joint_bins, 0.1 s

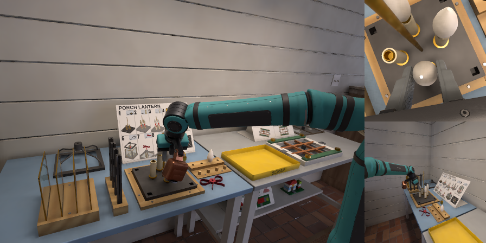R joints -29 -1 104 -25 64 -116, 657 236 149, 40 -22 -89, -45 -89 2, 31. Base. Camera 78 728 555, 69 -65 -31, -67 -74 7

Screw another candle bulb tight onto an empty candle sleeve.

127 135 119 129 149 166 60 128 128 128
